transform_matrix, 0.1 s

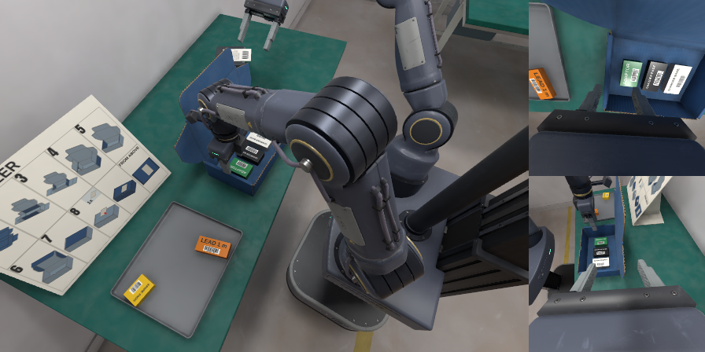R 586 -182 271, -1 77 -64, 100 1 0, 75. L 483 114 117, 1 0 -100, 8 -100 0, 56. Base. Camera 201 404 711, 26 -43 -87, -86 -51 -1
right matrix: -0.012 1.000 -0.009 0.586 0.639 0.015 0.769 -0.182 0.769 0.004 -0.639 0.271; gripper: 0.075
left matrix: 0.997 0.075 0.005 0.483 0.075 -0.997 -0.002 0.114 0.005 0.003 -1.000 0.117; gripper: 0.056
base: 0.000 0.000 0.000

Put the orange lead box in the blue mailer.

right matrix: -0.012 1.000 -0.009 0.586 0.640 0.014 0.768 -0.182 0.768 0.003 -0.640 0.271
left matrix: 0.987 0.161 0.001 0.463 0.161 -0.987 -0.003 0.179 0.001 0.003 -1.000 0.121
